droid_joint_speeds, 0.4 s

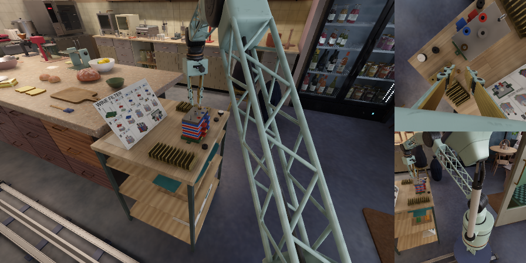R joints 4 44 68 0 68 -9, 963 -67 1004, -1 0 -100, -9 100 0, 33. Torso joints 21. Base. Head -16 37. Camera 63 186 1465, 77 -23 -60, -28 -96 0

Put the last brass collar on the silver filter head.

[-0.01, 0.16, -0.17, 0.00, 0.01, -0.67, 0.81, 0.000, 0.000, 0.000, 0.000, 0.00, 0.00]
